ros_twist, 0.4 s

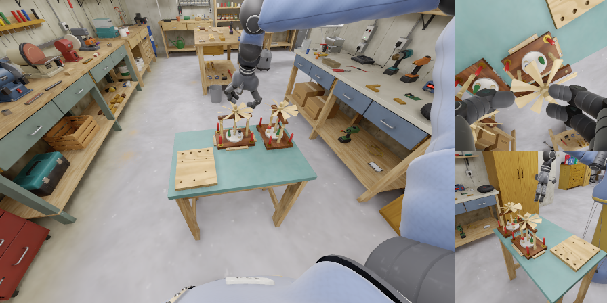R 811 -220 315, 34 -4 -94, 56 81 17, 45, tips 0 -35 159, 15 33 160, -15 33 160. Base. Camera 135 -21 697, 69 -13 -71, -19 -98 0

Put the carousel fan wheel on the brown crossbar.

twist: {linear: {x: -0.013, y: -0.001, z: 0.000}, angular: {x: 0.00, y: 0.00, z: 0.00}}
gripper: {position: 0.046}
thumb: {thumb_x: 0.000, thumb_y: 0.000, thumb_z: 0.000}
index: {index_x: 0.000, index_y: 0.000, index_z: 0.000}
middle: {middle_x: 0.000, middle_y: 0.000, middle_z: 0.000}
cmd_vel: {linear: {x: 0.000, y: 0.000}, angular: {z: 0.000}}
